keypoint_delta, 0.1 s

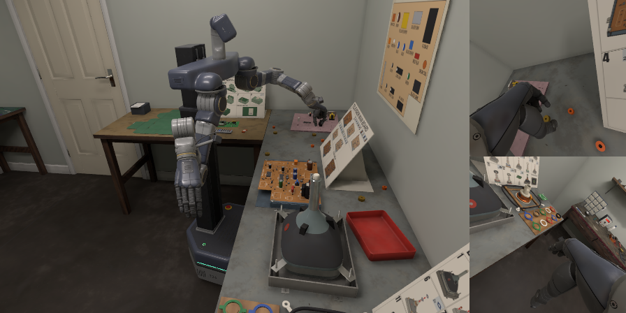R -149 524 717, 0 100 0, 14 0 -99, 96, tips 15 -12 123, 21 106 124, 4 106 125, -13 107 122, -28 104 102. L 452 592 1511, 1 100 0, -88 0 -47, 17, tips 15 -24 124, 15 -69 126, 6 -44 74, -10 -40 66, -22 -40 59. Base. Camera 1443, -3 46 89, 100 6 0

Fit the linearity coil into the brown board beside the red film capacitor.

R500500500500501500500501500 L516503552506501500495501500t500501499i500501499m500500500r500500500l501501499 B500500500
